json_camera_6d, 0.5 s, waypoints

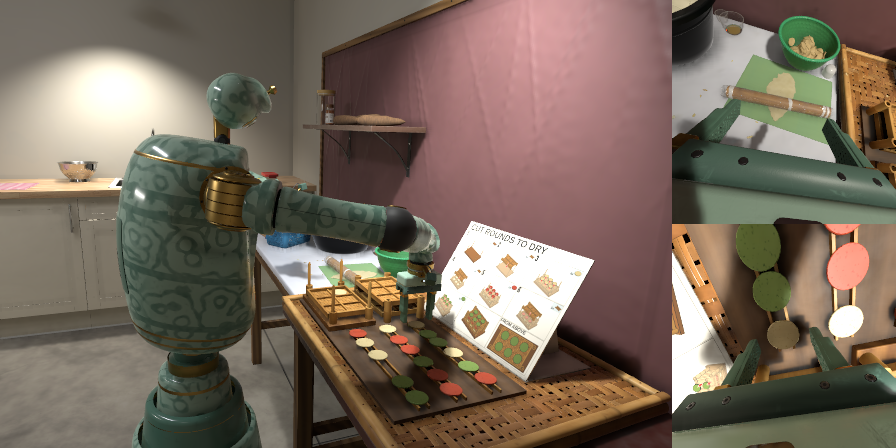R 215 246 1193, -4 98 20, -93 4 -35, 66. L -71 12 1626, 68 58 44, 40 21 -89, 110. Base. Camera 563, 3 -98 -21
{"right": {"position": [0.215, 0.246, 1.193], "rotation": [0.355, 0.202, -0.913, -0.934, 0.039, -0.354], "gripper": 0.066}, "left": {"position": [-0.071, 0.012, 1.626], "rotation": [0.612, -0.786, 0.084, 0.397, 0.213, -0.893], "gripper": 0.110}, "base": [0.000, 0.000, 0.000]}

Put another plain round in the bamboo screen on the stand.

{"right": {"position": [0.215, 0.263, 1.197], "rotation": [0.354, 0.202, -0.913, -0.935, 0.040, -0.354], "gripper": 0.066}, "left": {"position": [-0.071, 0.012, 1.626], "rotation": [0.612, -0.786, 0.084, 0.397, 0.213, -0.893], "gripper": 0.110}, "base": [0.000, 0.000, 0.000]}
